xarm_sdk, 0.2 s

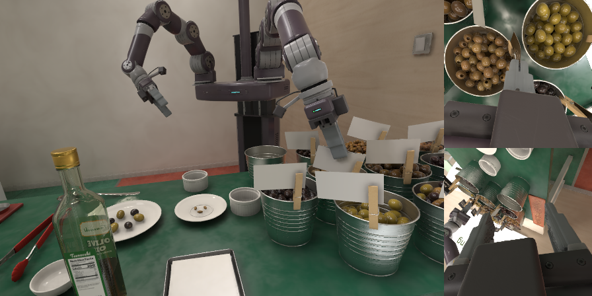R 456 -45 270, -3 73 -68, -61 -55 -57, 72. L 503 578 197, -6 37 -93, 99 11 -2, 0. Camera 1052 690 376, -75 -60 -29, -61 79 -7
right.set_servo_cartesian([456.3, -45.1, 269.9, -140.1, 27.3, -26.8])
right.set_gripper_position(656)
left.set_servo_cartesian([503.1, 577.9, 196.9, -178.5, -22.2, 95.6])
left.set_gripper_position(4)

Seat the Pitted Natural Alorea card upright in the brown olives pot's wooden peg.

right.set_servo_cartesian([456.4, -45.2, 269.9, -140.1, 27.3, -26.8])
left.set_servo_cartesian([503.6, 578.1, 198.8, -178.5, -22.2, 95.6])
left.set_gripper_position(0)
